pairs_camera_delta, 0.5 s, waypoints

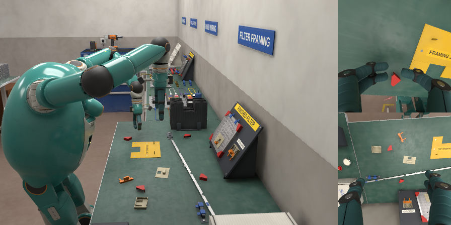R -32 -8 1194, 0 95 30, -6 -30 95, 126, tips 0 -75 146, 12 74 147, -12 74 147. L -171 95 1767, 2 99 17, 25 16 -96, 24, tips 0 21 129, 12 -20 130, -12 -20 130. Base. Camera 676, 0 -95 -30

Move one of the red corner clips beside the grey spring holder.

R: position x=+0 y=+1 z=+0 rotation rx=+0.0 ry=+0.0 rz=+0.1 | L: position x=-12 y=+3 z=-7 rotation rx=-0.6 ry=+47.3 rz=+14.7 grip=+1 thumb thumb_x=+0 thumb_y=+1 thumb_z=+0 index index_x=+0 index_y=-1 index_z=+0 middle middle_x=+0 middle_y=-1 middle_z=+0 | base forward=+0 left=+0 turn_left=+0.0
